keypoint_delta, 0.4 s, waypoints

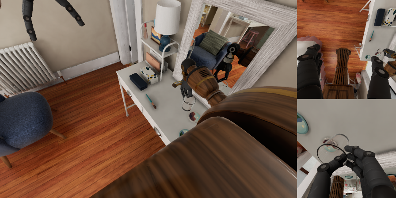R 258 692 595, 19 98 -7, -23 11 97, 0, tips 0 -7 144, 23 4 145, 0 9 146, -23 1 145. L -297 198 464, 0 100 0, 84 0 54, 126, tips 0 76 145, 23 -74 147, 0 -74 147, -23 -74 147. Camera 818, 0 78 63, 100 0 0

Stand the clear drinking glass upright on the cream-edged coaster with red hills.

R556510458492500488499501489t500521487i500491496m500484492r500491495 L500500500
